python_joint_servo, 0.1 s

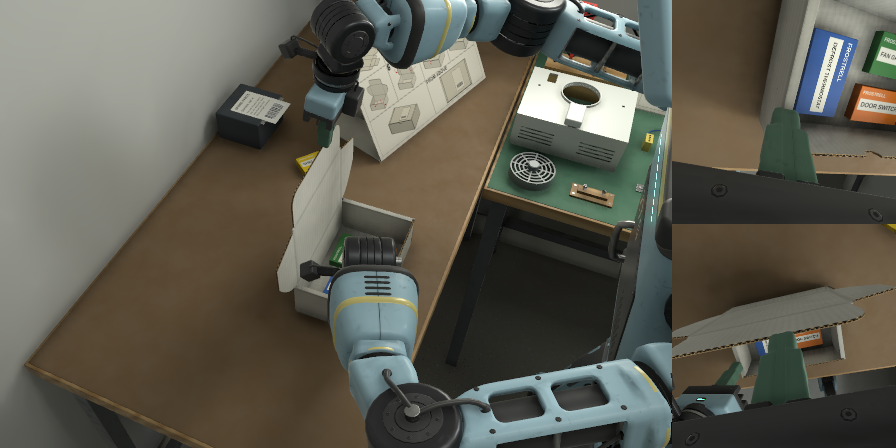R joints 111 2 -89 52 93 -93 49, 581 -20 312, 13 1 -99, 1 -100 -1, 0. L joints 94 37 -103 103 -100 59 -111, 464 120 91, 14 -24 -96, 1 -97 25, 0. Torso joints 511. Base. Camera 277 697 1015, 24 -60 -76, -93 -38 1
right.servo_j([1.931, 0.043, -1.550, 0.906, 1.619, -1.627, 0.855])
right.gripper.move(0.000)
left.servo_j([1.643, 0.654, -1.796, 1.798, -1.747, 1.035, -1.933])
left.gripper.move(0.000)
torso.move(0.511)
base.move(0.000, 0.000, 0.000)

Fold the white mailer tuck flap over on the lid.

right.servo_j([1.912, 0.048, -1.556, 0.923, 1.603, -1.608, 0.866])
left.servo_j([1.635, 0.654, -1.800, 1.793, -1.755, 1.028, -1.935])
